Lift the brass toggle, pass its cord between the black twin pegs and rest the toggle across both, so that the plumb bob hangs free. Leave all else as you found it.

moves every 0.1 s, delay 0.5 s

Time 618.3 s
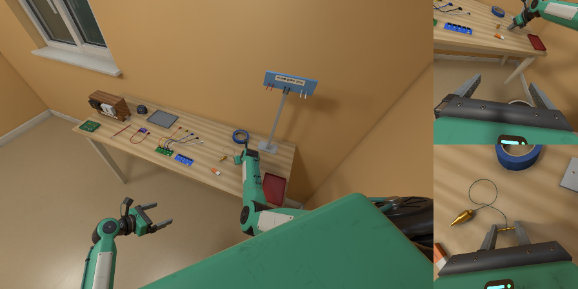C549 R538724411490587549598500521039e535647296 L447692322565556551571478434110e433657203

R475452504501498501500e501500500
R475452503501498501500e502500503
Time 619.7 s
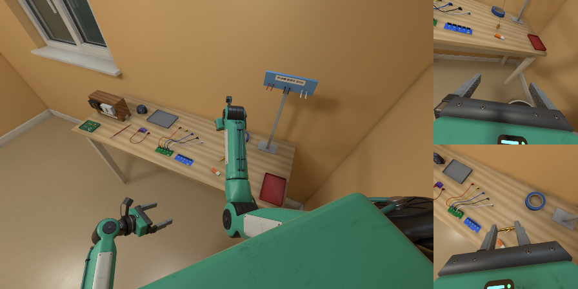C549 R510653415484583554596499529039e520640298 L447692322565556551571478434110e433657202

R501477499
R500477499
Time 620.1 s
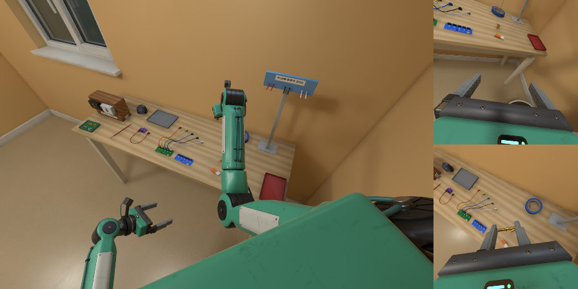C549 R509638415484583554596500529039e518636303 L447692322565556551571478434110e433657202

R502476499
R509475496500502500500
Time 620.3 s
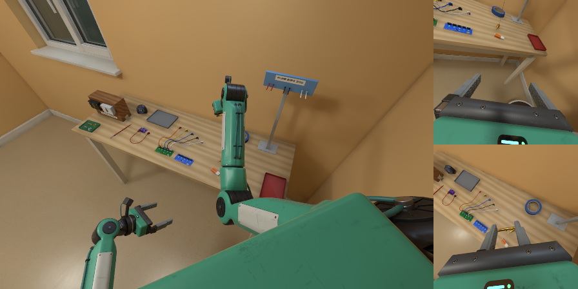C549 R509634415484583554596500529039e517634305 L447692322565556551571478434110e433657202

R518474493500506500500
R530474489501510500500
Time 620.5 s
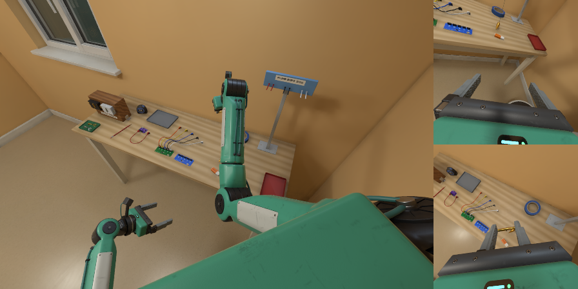C549 R509629415484583554596500529039e516633307 L447692322565556551571478434110e433657202

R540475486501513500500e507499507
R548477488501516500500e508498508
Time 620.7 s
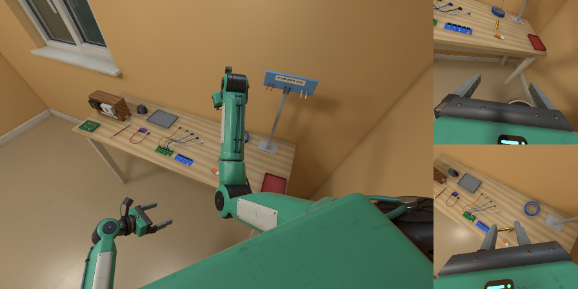C549 R509624415484583554596500529039e516631309 L447692322565556551571478434110e433657202

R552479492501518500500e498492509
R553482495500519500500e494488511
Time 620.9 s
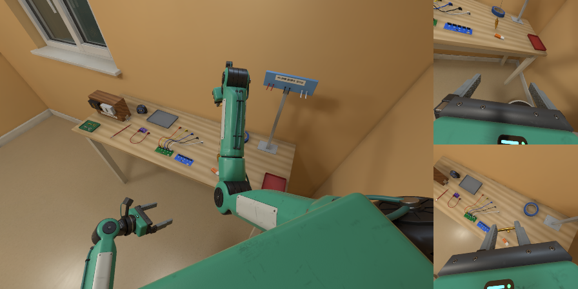C549 R511619414485583554596500527039e516630310 L447692322565556551571478434110e433657202

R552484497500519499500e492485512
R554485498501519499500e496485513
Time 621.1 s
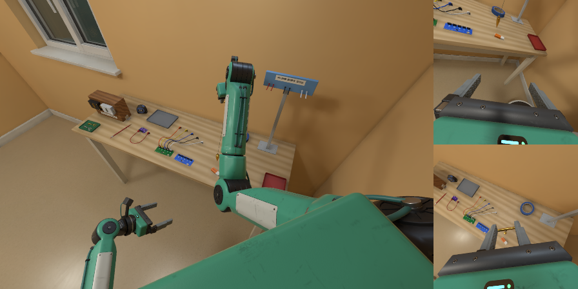C549 R518614412489582556598500519039e517630311 L447692322565556551571478434110e433657202

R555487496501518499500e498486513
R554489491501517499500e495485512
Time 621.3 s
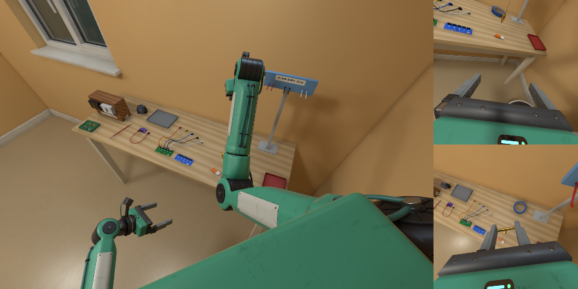C549 R528609410496582557600500507039e517629313 L447692322565556551571478434110e433657202

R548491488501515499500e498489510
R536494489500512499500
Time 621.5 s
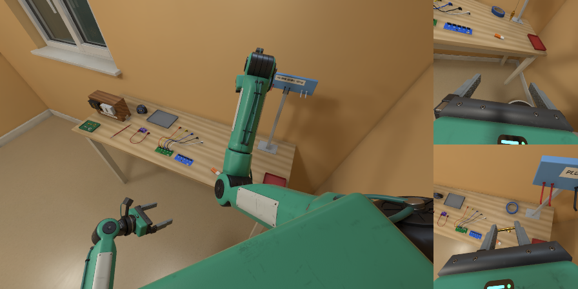C549 R539606409503582557600501493039e515625316 L447692322565556551571478434110e433657202

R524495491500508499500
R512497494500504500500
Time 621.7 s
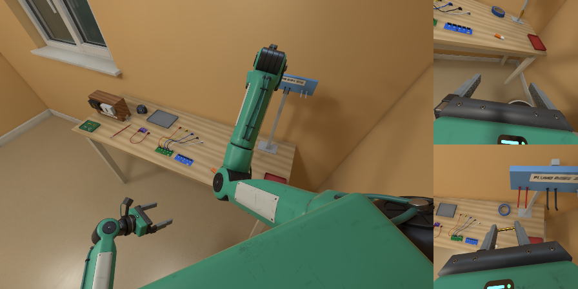C549 R550603409511582557598500480039e515623318 L447692322565556551571478434110e433657202

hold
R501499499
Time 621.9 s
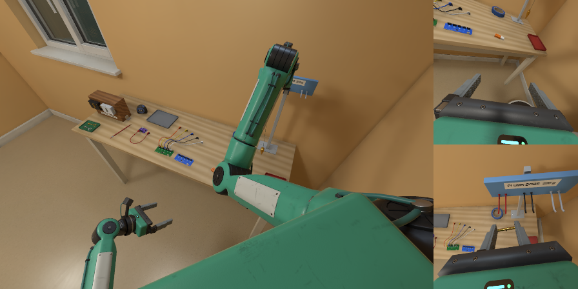C549 R561601407518581556595500469039e514620320 L447692322565556551571478434110e433657202

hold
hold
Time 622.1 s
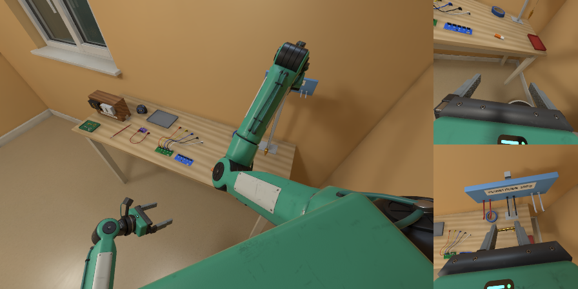C549 R568600405523581554592500462039e515620322 L447692322565556551571478434110e433657202

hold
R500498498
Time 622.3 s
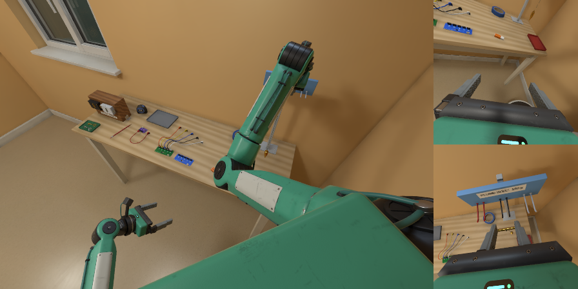C549 R570600404524581553591500460039e516620322 L447692322565556551571478434110e433657202

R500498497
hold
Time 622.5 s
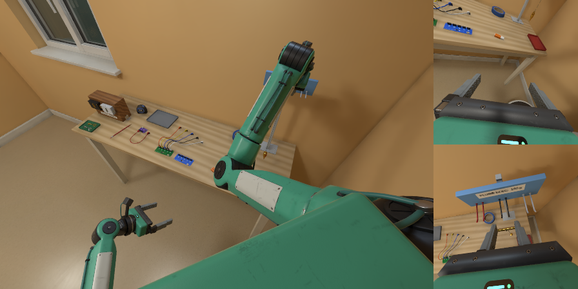C549 R570600404524581553591500460039e516620322 L447692322565556551571478434110e433657202

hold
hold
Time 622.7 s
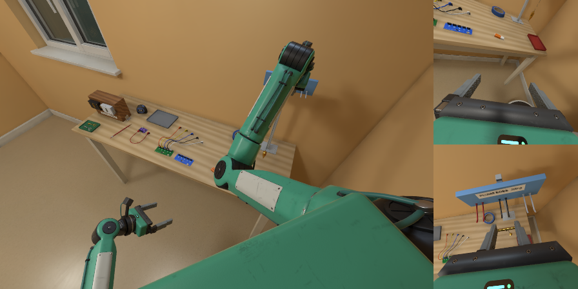C549 R570600404524581553591500460039e516620322 L447692322565556551571478434110e433657202

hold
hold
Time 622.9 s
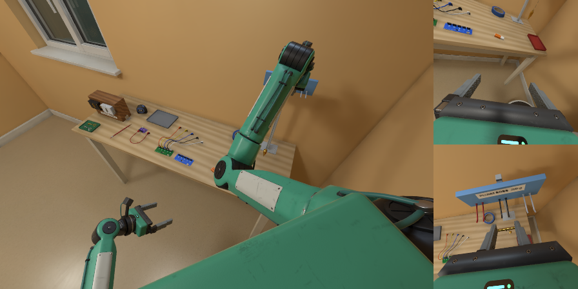C549 R570600404524581553591500460039e516620322 L447692322565556551571478434110e433657202

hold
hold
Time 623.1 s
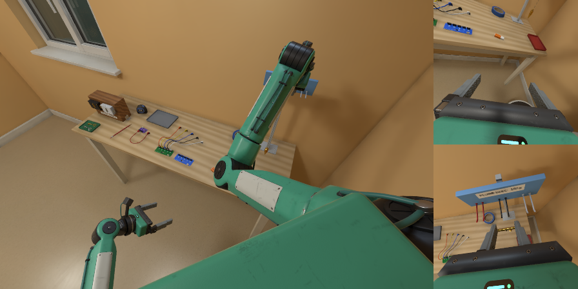C549 R570600404524581553591500460039e516620322 L447692322565556551571478434110e433657202

hold
hold
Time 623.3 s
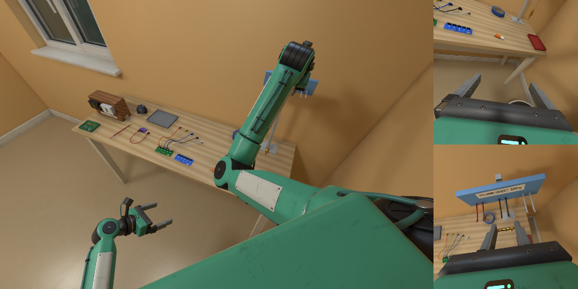C549 R570600404524581553591500460039e516620322 L447692322565556551571478434110e433657202

hold
hold
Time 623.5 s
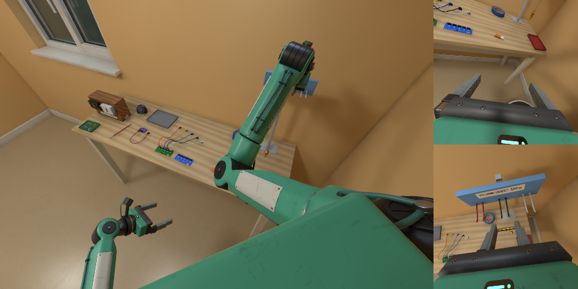C549 R570600404524581553591500460039e516620322 L447692322565556551571478434110e433657202

hold
hold
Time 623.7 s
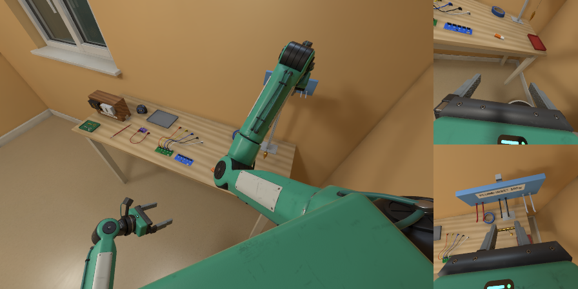C549 R570600404524581553591500460039e516620322 L447692322565556551571478434110e433657202

hold
hold
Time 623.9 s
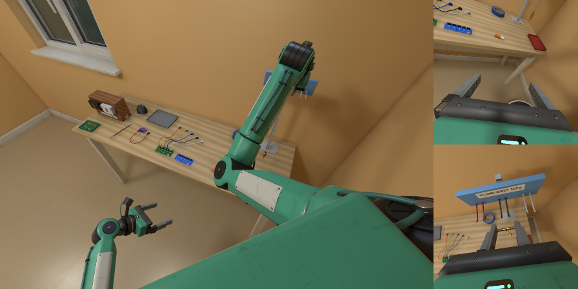C549 R570600404524581553591500460039e516620322 L447692322565556551571478434110e433657202

hold
hold
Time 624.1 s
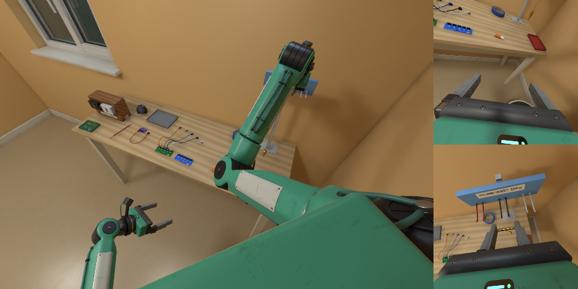C549 R570600404524581553591500460039e516620322 L447692322565556551571478434110e433657202

hold
hold
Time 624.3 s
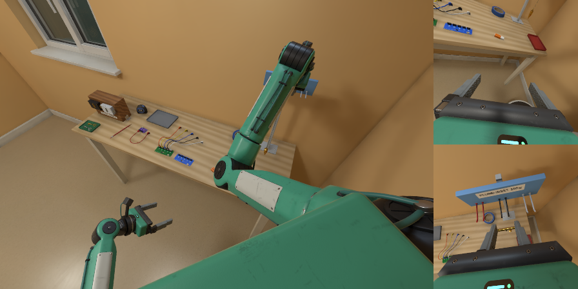C549 R570600404524581553591500460039e516620322 L447692322565556551571478434110e433657202

hold
hold
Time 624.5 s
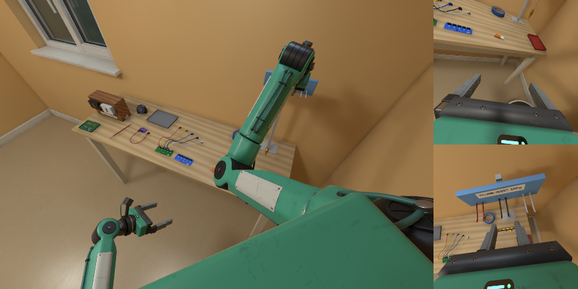C549 R570600404524581553591500460039e516620322 L447692322565556551571478434110e433657202

hold
hold
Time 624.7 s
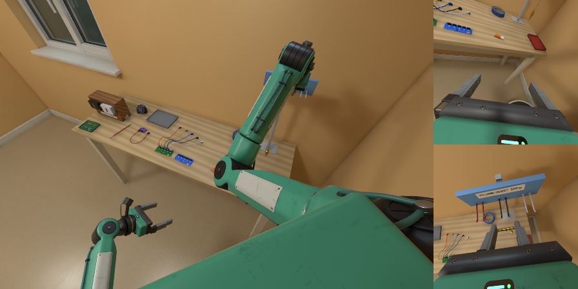C549 R570600404524581553591500460039e516620322 L447692322565556551571478434110e433657202

hold
hold
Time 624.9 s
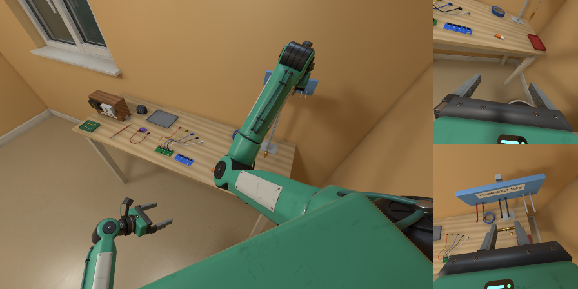C549 R570600404524581553591500460039e516620322 L447692322565556551571478434110e433657202

hold
hold
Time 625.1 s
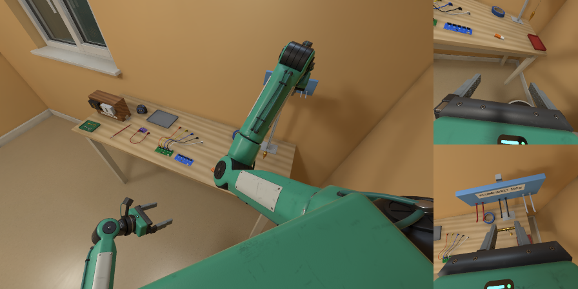C549 R570600404524581553591500460039e516620322 L447692322565556551571478434110e433657202

hold
hold
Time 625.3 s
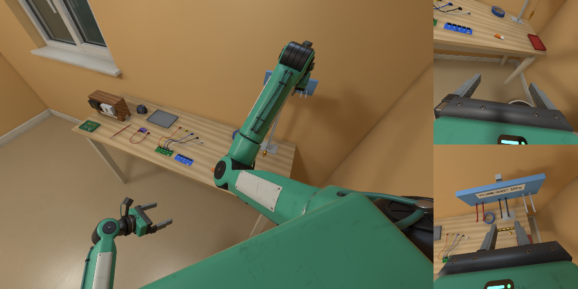C549 R570600404524581553591500460039e516620322 L447692322565556551571478434110e433657202

hold
hold
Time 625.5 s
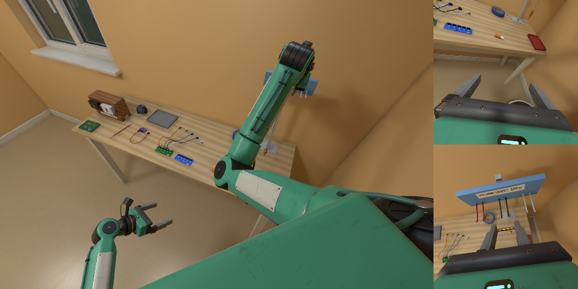C549 R570600404524581553591500460039e516620322 L447692322565556551571478434110e433657202

hold
hold
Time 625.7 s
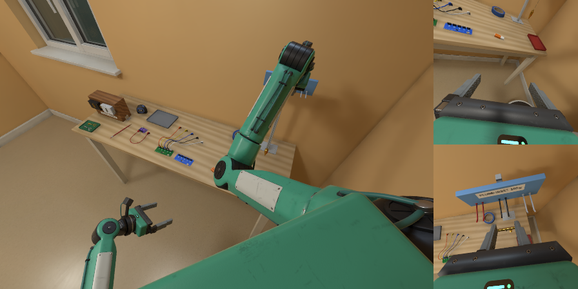C549 R570600404524581553591500460039e516620322 L447692322565556551571478434110e433657202

hold
hold
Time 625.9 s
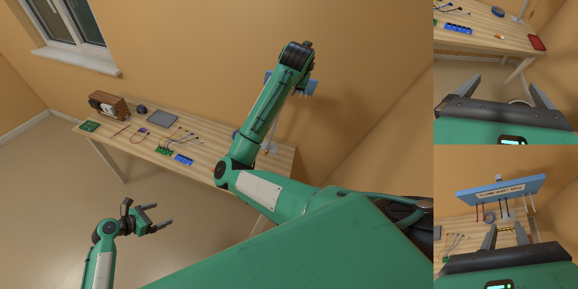C549 R570600404524581553591500460039e516620322 L447692322565556551571478434110e433657202

hold
hold
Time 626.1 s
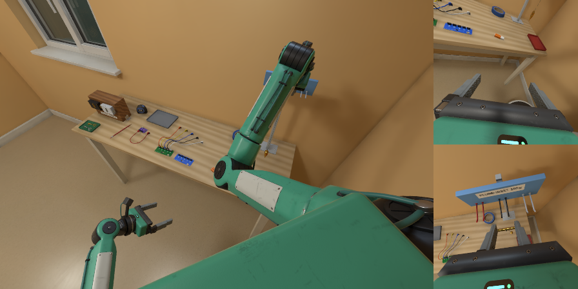C549 R570600404524581553591500460039e516620322 L447692322565556551571478434110e433657202

hold
hold
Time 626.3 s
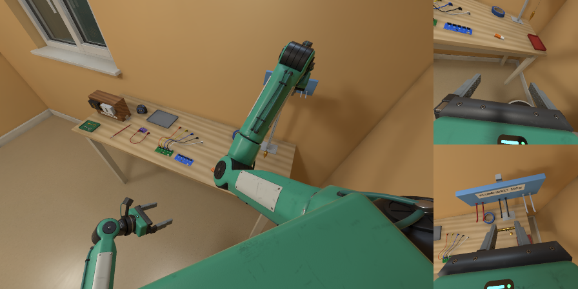C549 R570600404524581553591500460039e516620322 L447692322565556551571478434110e433657202

hold
hold
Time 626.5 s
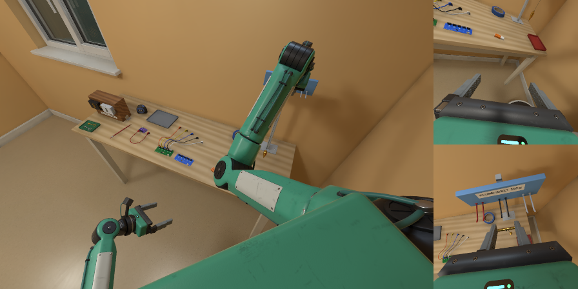C549 R570600404524581553591500460039e516620322 L447692322565556551571478434110e433657202

hold
hold
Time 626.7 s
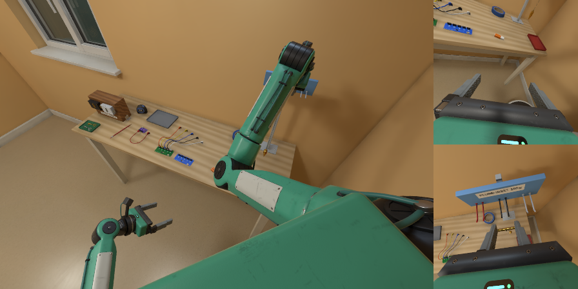C549 R570600404524581553591500460039e516620322 L447692322565556551571478434110e433657202

hold
hold
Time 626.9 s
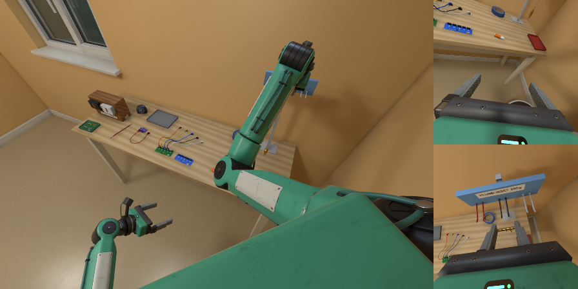C549 R570600404524581553591500460039e516620322 L447692322565556551571478434110e433657202

hold
hold
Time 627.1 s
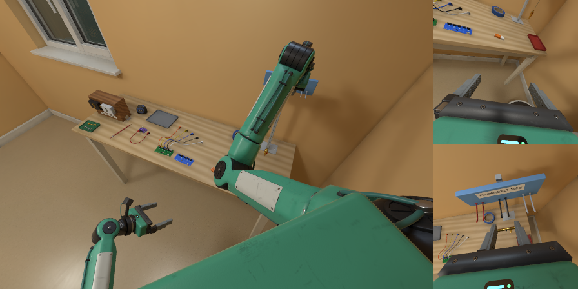C549 R570600404524581553591500460039e516620322 L447692322565556551571478434110e433657202

hold
hold
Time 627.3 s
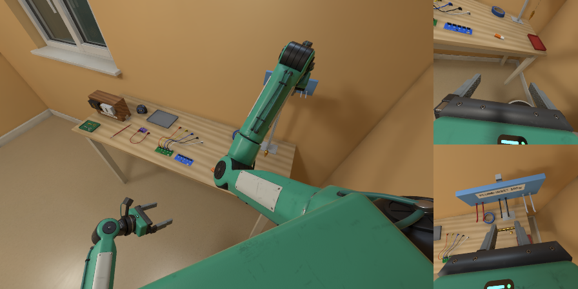C549 R570600404524581553591500460039e516620322 L447692322565556551571478434110e433657202

hold
hold
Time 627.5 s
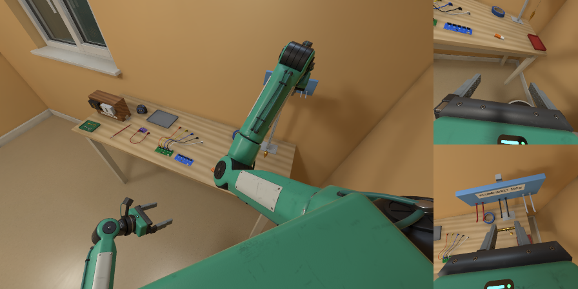C549 R570600404524581553591500460039e516620322 L447692322565556551571478434110e433657202

hold
R502500503
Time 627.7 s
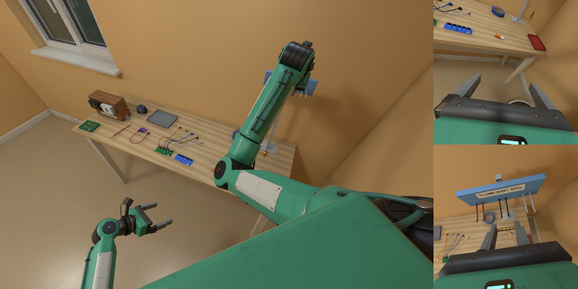C549 R570600404524581553591500460039e516620322 L447692322565556551571478434110e433657202

R504501507501500500500e497494503
R505502510e494491504
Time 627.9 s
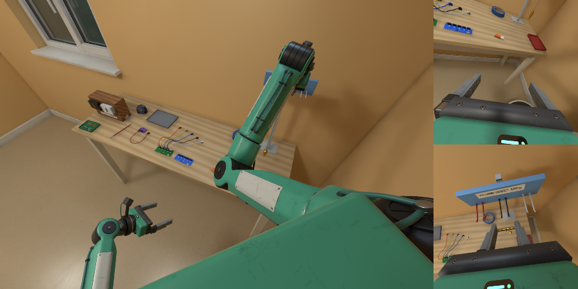C549 R570600404524581553591500460039e516620322 L447692322565556551571478434110e433657202

R505501509e495491504
R505501509e500495505
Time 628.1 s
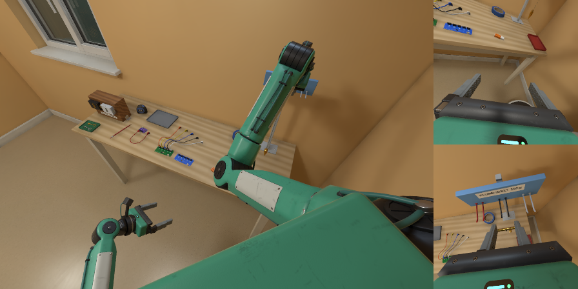C549 R570600404524581553591500460039e516620322 L447692322565556551571478434110e433657202

R505501509500499499500e503497505
R505502509
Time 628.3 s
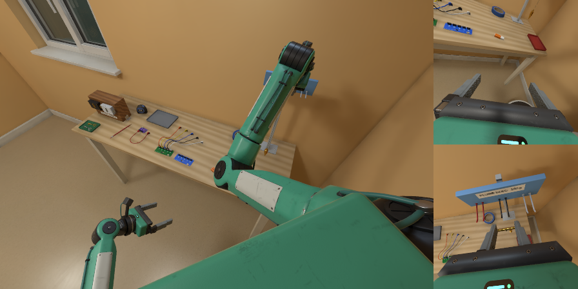C549 R571600405524581553591500460039e516619322 L447692322565556551571478434110e433657202

R505501509
R505503509501500500500
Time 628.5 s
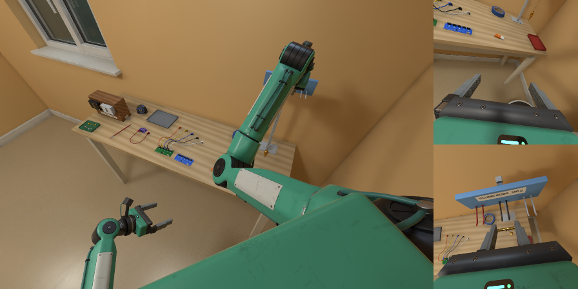C549 R572601408523581554592500460039e514617323 L447692322565556551571478434110e433657202

R505503509
R505504509
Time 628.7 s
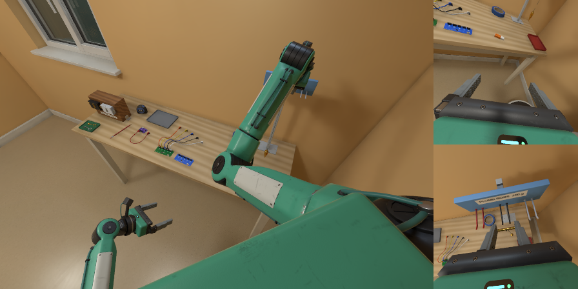C549 R573601410524581554592500460039e515616324 L447692322565556551571478434110e433657202

R504504508
R503504505
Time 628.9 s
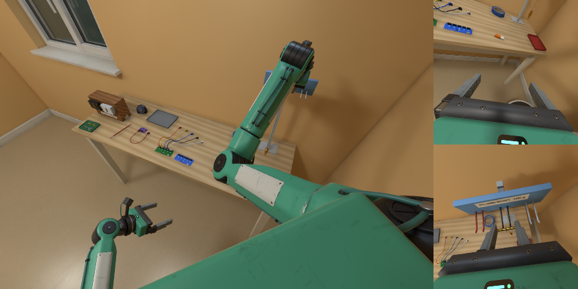C549 R574602412524581554592500460039e516616325 L447692322565556551571478434110e433657202

R501503501
R500502498
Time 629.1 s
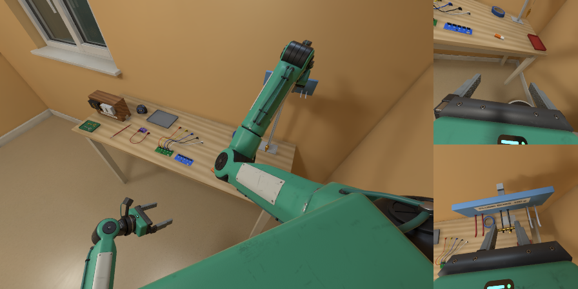C549 R575603414524581554592500460039e517616326 L447692322565556551571478434110e433657202

hold
hold
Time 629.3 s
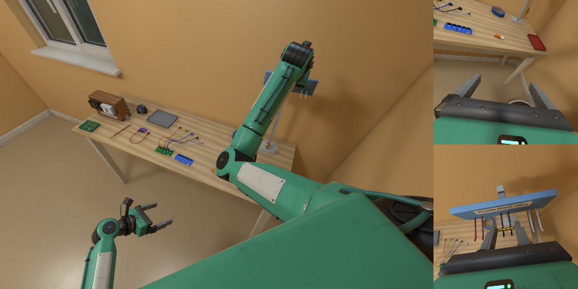C549 R576604416524581554592500460039e518615327 L447692322565556551571478434110e433657202

hold
hold
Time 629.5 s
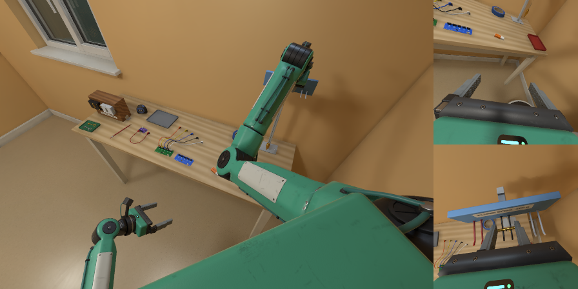C549 R576605418524580554592500460039e518616327 L447692322565556551571478434110e433657202

hold
hold
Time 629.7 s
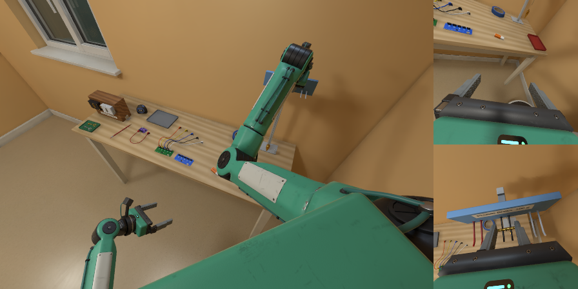C549 R576605418524580555592500460039e518616327 L447692322565556551571478434110e433657202

hold
hold
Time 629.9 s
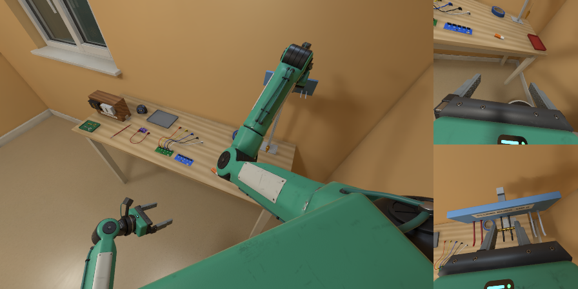C549 R576605418524580555592500460039e518616327 L447692322565556551571478434110e433657202

R500502499499500500521
hold
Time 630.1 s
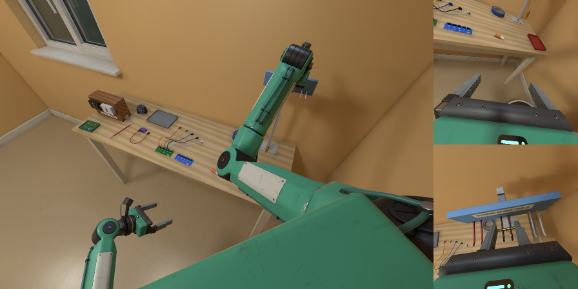C549 R576605418524580555592500460039e518616327 L447692322565556551571478434110e433657202

hold
R500499498
